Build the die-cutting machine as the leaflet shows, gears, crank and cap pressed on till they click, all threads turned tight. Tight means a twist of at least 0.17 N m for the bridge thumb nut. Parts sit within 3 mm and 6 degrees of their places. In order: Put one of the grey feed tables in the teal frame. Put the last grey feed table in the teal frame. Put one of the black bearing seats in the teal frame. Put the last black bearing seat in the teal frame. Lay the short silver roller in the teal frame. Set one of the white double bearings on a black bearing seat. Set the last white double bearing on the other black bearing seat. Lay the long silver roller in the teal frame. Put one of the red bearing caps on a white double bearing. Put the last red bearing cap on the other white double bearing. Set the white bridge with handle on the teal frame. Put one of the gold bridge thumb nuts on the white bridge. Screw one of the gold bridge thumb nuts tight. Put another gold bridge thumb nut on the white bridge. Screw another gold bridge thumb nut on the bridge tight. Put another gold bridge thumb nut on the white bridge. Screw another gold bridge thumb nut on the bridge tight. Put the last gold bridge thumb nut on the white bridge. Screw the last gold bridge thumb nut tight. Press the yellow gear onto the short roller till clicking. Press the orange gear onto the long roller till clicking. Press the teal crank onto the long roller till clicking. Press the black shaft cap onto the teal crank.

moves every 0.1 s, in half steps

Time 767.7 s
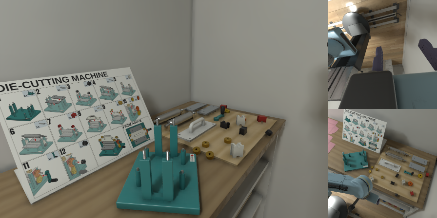C519 R600520356500600500568500573072e566468282

hold
R482502499500502500500
R453506499500506500500
R419510499500510500500
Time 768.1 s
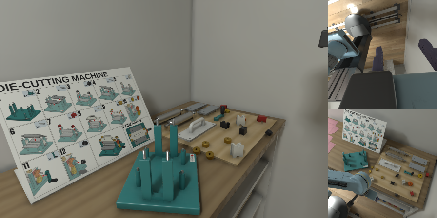C519 R593521356500600500571500571072e564467281

R395514501500514500500
R380514500500516500500
R374516494500516500492
R375518490500516500500
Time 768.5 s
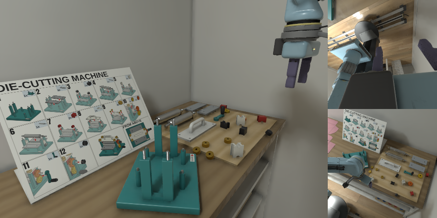C519 R567525355500600500579500562068e554463276

R377516485500516500500
R377516477500516500500
R378518470500518500500
R382518463500518500500
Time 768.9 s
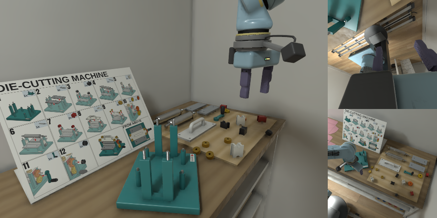C519 R540529349500600501586499551064e546461270

R384518458499518501500
R388516454500518500500
R391518451500516500500
R408514457500514500500
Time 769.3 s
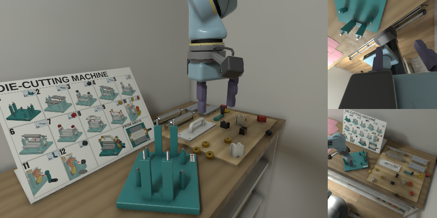C519 R516533338500600500592499539064e540459264

R432512467499512501500
R462506482
R484502493500502500500
hold
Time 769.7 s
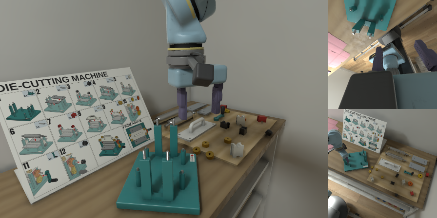C519 R508534335500600500594500535064e538459263

hold
B500499500
B500494500
B500486501
B500476501
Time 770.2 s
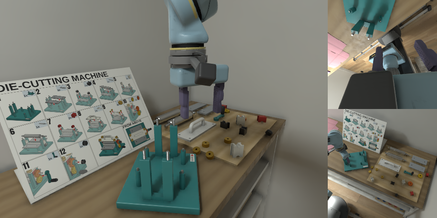C519 R510534337500600500594500535064e540459265

B500466501
B500457501
B500450502
B499445502
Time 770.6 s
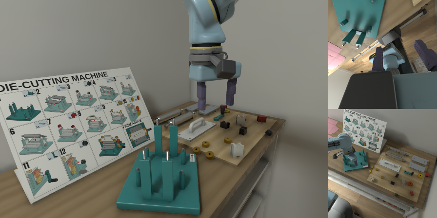C519 R522534350500600500593500536064e552459278

B499441502
B500437502
B500435502
B499436502
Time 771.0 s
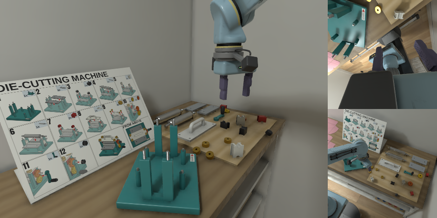C519 R540534370500600500593500536064e571459298

B499437502
B499439502
B499444502
B499450502
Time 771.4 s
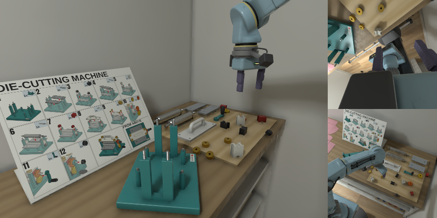C519 R558534389500600500593500537064e589459318

B499457502
B499464501
B499473501
B500482501
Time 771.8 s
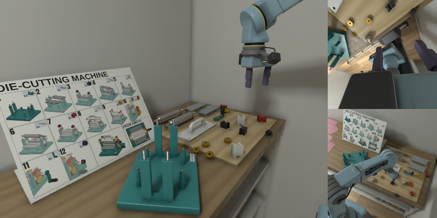C519 R569534401500600500593500537064e600459330

B500492500
hold
hold
hold
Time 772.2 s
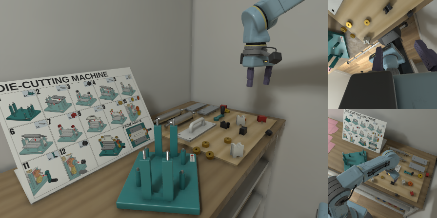C519 R570534402500600500593500537064e601459331

hold
hold
R497508517499486499500
R495516534499470496500
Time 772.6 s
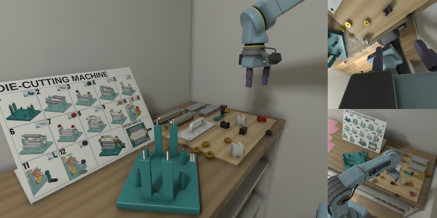C519 R569535405501600500590499544064e601460333

R492524554500458494500
R491528564500448494500
R489532571499442493500
R491532572499440493500
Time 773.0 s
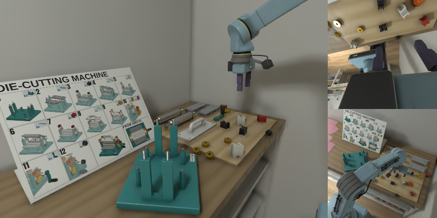C519 R567541419506600500565496576064e599464347

R491530572499440493500
R491532572499440493500
R489532574499440493500
R489532574500440494500
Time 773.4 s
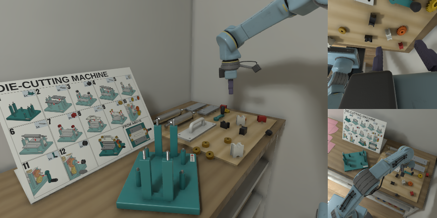C519 R565548435511599503523495597064e596473363

R488532572500440494500
R491530572500440492500
R489532574500440492500
R489532574500442494500
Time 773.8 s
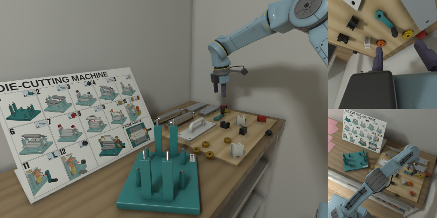C519 R562555451514599508477496597064e594483377

R489532574500442494500
R489532574499440493500
R488534572499442493500
R489540565500448494500
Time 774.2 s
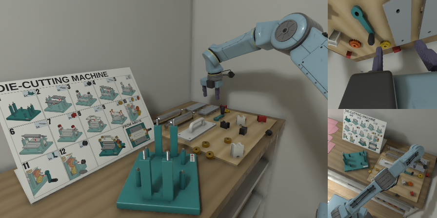C519 R560563467515598513438499578064e591496389

R493540547501462496500
R497536528501478499500
R500520514
R501506504
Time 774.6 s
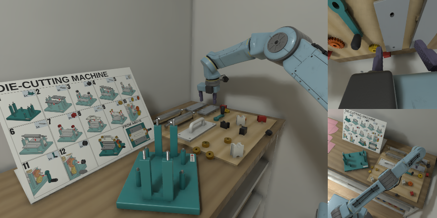C519 R559569473514598515427500568064e589504394

R501500499501500499500
hold
R500500500500500500500
hold
hold
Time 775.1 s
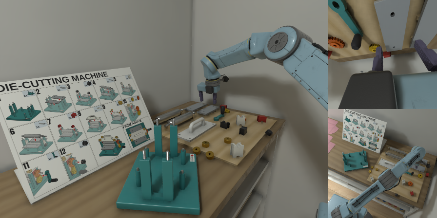C519 R559569473514598516427500568064e589504394

R501522501
R504542504499500501500e510520515
R504548507
R503540506
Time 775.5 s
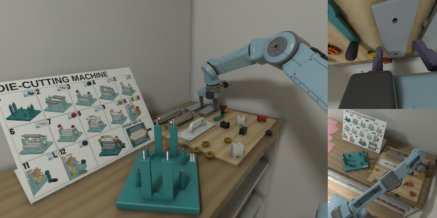C519 R560577474514598515427500568064e591507396

R501532504
R501524507
R500512506
hold
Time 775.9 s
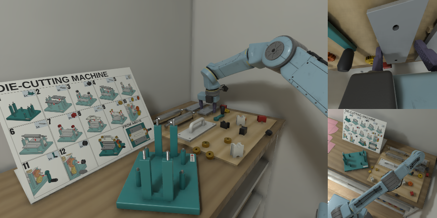C519 R560581475514598515427500568064e591510398

hold
R500500500500500500484
hold
hold
hold
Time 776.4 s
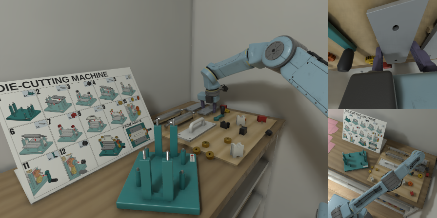C519 R560581475514598515427500568053e590510398

hold
R500500500500500500493
R500500500500500500504
hold
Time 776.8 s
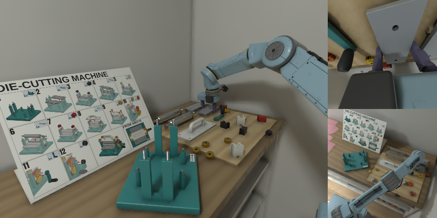C519 R560581475514598515427500568053e590510398

hold
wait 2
R499472496
R493444487
R477426463500494500500
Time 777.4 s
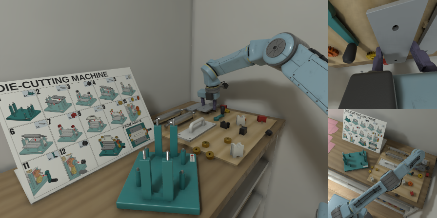C519 R560575473514598515427500568053e590507396

R460426438500490500500
R446432416500488500500
R438448403500486500500
R437460399500484500500
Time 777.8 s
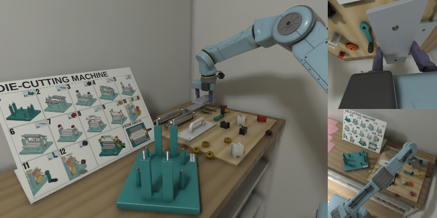C519 R549561456512598517421500561053e589491384

R437462396500484500500e494444443
R436462394499484501500
R434464396499484501500
R433462394499484499500
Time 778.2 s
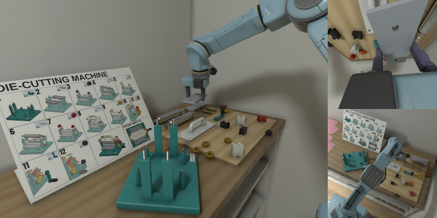C519 R535553433510598518414499551053e587479370

R436464397499486499500
R436464397500486500500
R436464397500484500500
R434462396500484500500
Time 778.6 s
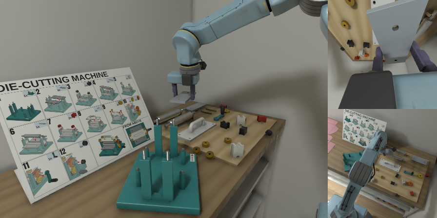C519 R522546413509598519409500542053e583472358

R436464397500484500500
R436464397500484500500e481488465
R434464399500484500500
R434464399500486500500
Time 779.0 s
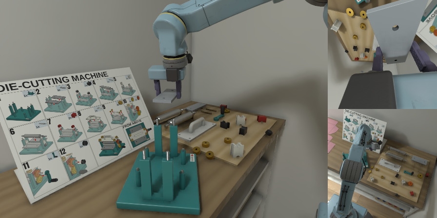C519 R508538390506598521405500530053e578469349

R434466396500484500500
R438480400500484500500
R443498407500486500500
R451532424500490500500
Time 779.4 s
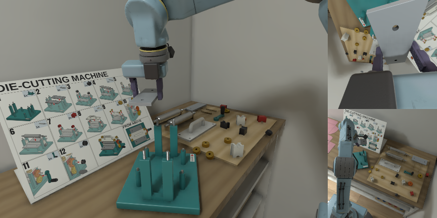C519 R493533365504598521402500517053e571469343

R463560444499492501500
R479576465499494501500
R489580480
R493578490500498500500e478522523
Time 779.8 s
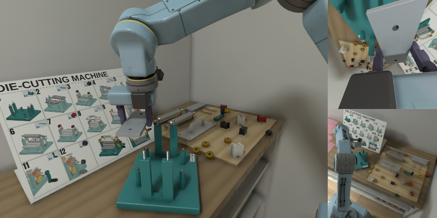C519 R487548356503598521401500513053e564473344

R497574494
R501566499
R501554499
R500532500
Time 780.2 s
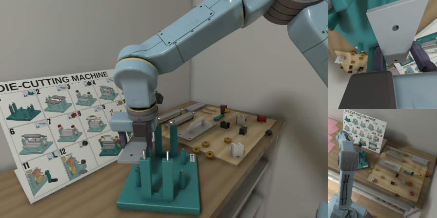C519 R487563355503598521401500513053e559478348

hold
hold
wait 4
R501502499
R504504499
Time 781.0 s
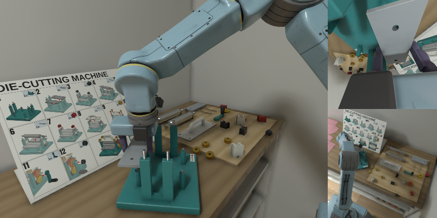C519 R487564355503598521401500513053e559478349

R507506499
R508506497
R508506497499500501500
R507506499
